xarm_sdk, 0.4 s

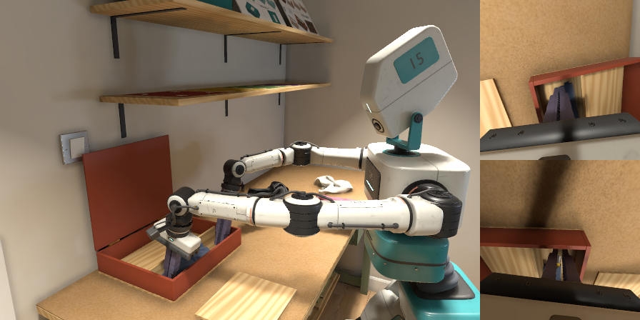R 619 -17 28, 15 29 -95, -88 47 0, 12. L 714 221 32, 24 -13 -96, 90 -34 28, 3. Base. Camera 370 1040 596, 16 -96 -25, -99 -17 -1
right.set_servo_cartesian([619.3, -16.8, 28.2, 179.8, 19.0, -117.8])
right.set_gripper_position(81)
left.set_servo_cartesian([713.7, 220.7, 32.4, 164.0, 2.1, 68.9])
left.set_gripper_position(18)
base.move(0.0, 0.0, 0.0)

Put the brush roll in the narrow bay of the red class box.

right.set_servo_cartesian([623.3, -8.6, 28.3, 179.9, 19.0, -118.0])
right.set_gripper_position(63)
left.set_servo_cartesian([713.8, 220.4, 32.1, 164.0, 2.1, 68.9])
left.set_gripper_position(25)
base.move(0.0, -0.1, 0.0)
